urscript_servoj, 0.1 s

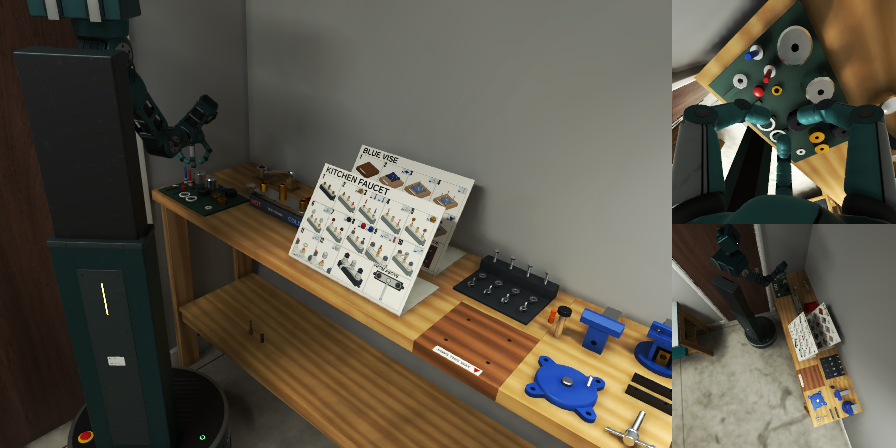R joints 21 27 84 41 -106 102, 515 -97 104, 0 -1 -100, -34 -94 1, 34, tips 0 -26 136, 22 13 137, -22 13 137. Torso joints 833. Base. Camera -1285 -526 791, 89 -6 -45, -4 -100 5
servoj([0.3740, 0.4649, 1.4600, 0.7237, -1.8554, 1.7848])
rq_move(196)
set_thumb([0.000, -0.026, 0.136])
set_index([0.022, 0.013, 0.137])
set_middle([-0.022, 0.013, 0.137])
set_torso([0.833])
set_base([0.000, 0.000, 0.0000])

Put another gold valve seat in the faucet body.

servoj([0.3454, 0.4663, 1.3544, 0.7217, -1.7907, 1.6998])
set_index([0.022, 0.013, 0.136])
set_base([0.000, 0.000, 0.0003])
